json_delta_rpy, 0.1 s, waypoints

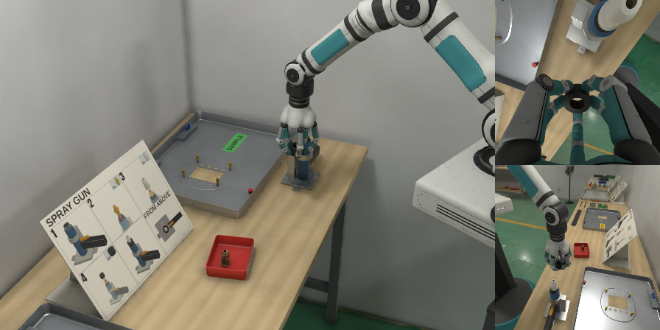R 640 99 186, 1 0 -100, -100 6 -1, 35, tips 0 -25 146, 23 -8 145, 15 20 146, -15 22 146, -25 -8 146. Camera -486 1318 1191, 62 -57 -54, -67 -74 -1

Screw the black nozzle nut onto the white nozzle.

{"arm": {"position": {"x": 16.5, "y": -29.5, "z": 38.0}, "rotation": {"roll": 0.1, "pitch": 0.1, "yaw": -1.3}, "grip": 0.13, "thumb": {"thumb_x": 0.0, "thumb_y": 17.8, "thumb_z": -9.7}, "index": {"index_x": -23.0, "index_y": 8.0, "index_z": -14.0}, "middle": {"middle_x": -16.0, "middle_y": -21.0, "middle_z": -15.0}, "ring": {"ring_x": 14.9, "ring_y": -22.9, "ring_z": -14.8}, "little": {"little_x": 25.9, "little_y": 9.9, "little_z": -15.8}}}
